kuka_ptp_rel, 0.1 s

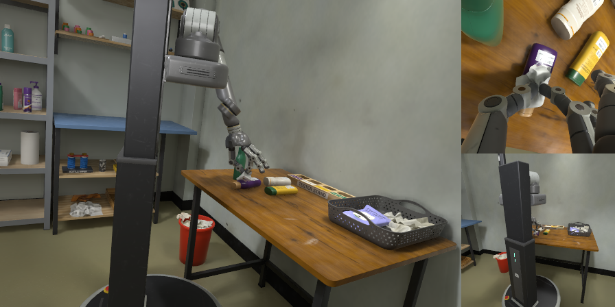R joints -83 72 -25 131 2 -27 123, 348 211 834, 37 -7 -93, 73 -60 34, 0, tips 0 -12 176, 30 95 177, 0 11 179, -30 94 176. Torso joints 969. Base. Camera -46 -1096 1162, 23 95 -19, 97 -21 13

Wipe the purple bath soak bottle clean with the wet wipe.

PTP_REL {A1 0.10, A2 0.07, A3 0.00, A4 -0.10, A5 -0.03, A6 0.00, A7 -0.04}
